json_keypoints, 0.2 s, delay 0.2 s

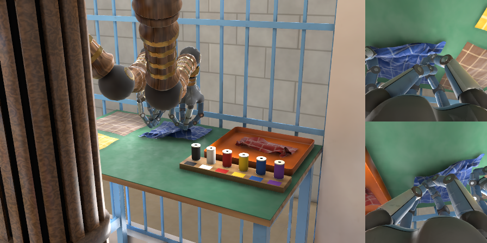R 703 80 45, 4 12 -99, 70 71 11, 0, tips 0 0 179, 14 1 172, 2 13 175, -13 2 171. L 693 224 37, 4 0 -100, -86 51 -3, 0, tips 0 16 181, -23 5 161, 7 7 173, -3 -13 172. Base. Camera -643 -750 618, 80 50 -33, 52 -85 -2
{"right": {"points": [698.6, 65.7, 164.4, 695.8, 72.7, 44.2, 709.8, 86.8, 46.4], "thumb": [0.0, 0.2, 179.0], "index": [13.6, 1.0, 172.2], "middle": [2.1, 13.4, 175.0], "ring": [-13.4, 2.0, 170.6]}, "left": {"points": [688.8, 224.2, 156.5, 684.5, 229.3, 36.3, 701.7, 219.2, 36.9], "thumb": [0.0, 15.7, 181.1], "index": [-23.1, 5.1, 160.7], "middle": [6.6, 6.5, 172.7], "ring": [-3.3, -13.4, 172.4]}, "base": [0.0, 0.0, 0.000]}

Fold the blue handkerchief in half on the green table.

{"right": {"points": [701.1, 66.6, 167.0, 700.1, 72.4, 46.7, 714.0, 86.6, 48.9], "thumb": [0.0, 25.5, 162.2], "index": [-5.4, 0.0, 159.1], "middle": [-0.1, -14.4, 155.4], "ring": [0.8, 0.0, 160.9]}, "left": {"points": [694.3, 224.4, 164.7, 692.5, 229.4, 44.4, 709.4, 218.6, 45.3], "thumb": [0.0, 10.7, 178.5], "index": [2.7, 1.0, 177.4], "middle": [0.8, -4.4, 175.5], "ring": [-10.5, -1.2, 176.4]}}
